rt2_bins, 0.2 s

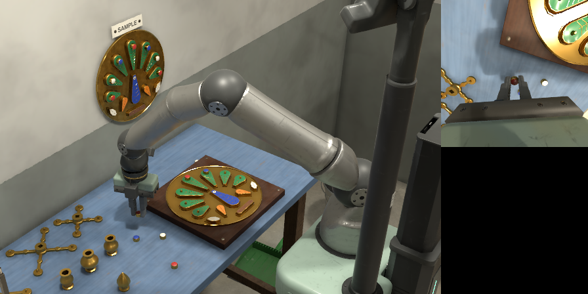R 575 184 50, 0 0 -100, -93 -38 -1, 16. Camera -382 1093 1124, 50 -67 -55, -80 -60 0

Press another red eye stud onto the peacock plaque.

0 114 92 143 128 128 128 255
